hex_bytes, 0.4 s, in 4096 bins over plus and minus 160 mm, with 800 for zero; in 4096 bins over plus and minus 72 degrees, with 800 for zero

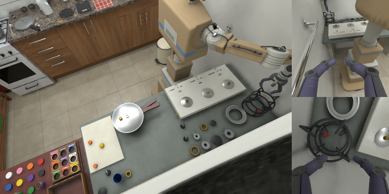R 761 957 531, -3 100 -2, -61 0 79, 60, tips 0 -39 146, 0 38 147. L 368 882 1280, 24 53 -82, -96 0 -28, 18, tips 0 18 146, 0 -17 147. Base. Camera 1970, -7 88 46, 100 8 0

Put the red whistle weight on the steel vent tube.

8976178187F680180E85B8008008008008008008037FF804800800800DB5800800800800800800800800800
